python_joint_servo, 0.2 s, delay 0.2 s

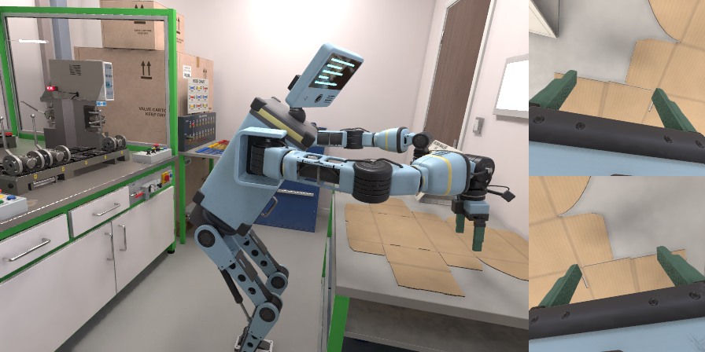R joints 119 30 -80 59 81 -91 29, 685 -269 109, 14 0 -99, 0 -100 0, 110. L joints 119 28 -79 59 80 -91 31, 685 249 113, 14 -1 -99, 1 -100 1, 110. Torso joints 365. Base. Camera 252 -1210 485, -18 95 -26, 98 21 6
right.servo_j([2.081, 0.517, -1.400, 1.031, 1.407, -1.587, 0.500])
right.gripper.move(0.110)
left.servo_j([2.080, 0.484, -1.382, 1.031, 1.399, -1.596, 0.539])
left.gripper.move(0.110)
torso.move(0.365)
base.move(0.000, 0.000, 0.000)

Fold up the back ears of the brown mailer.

right.servo_j([2.038, 0.511, -1.402, 1.016, 1.388, -1.546, 0.491])
right.gripper.move(0.069)
left.servo_j([2.039, 0.471, -1.395, 1.014, 1.384, -1.548, 0.536])
left.gripper.move(0.060)
torso.move(0.366)
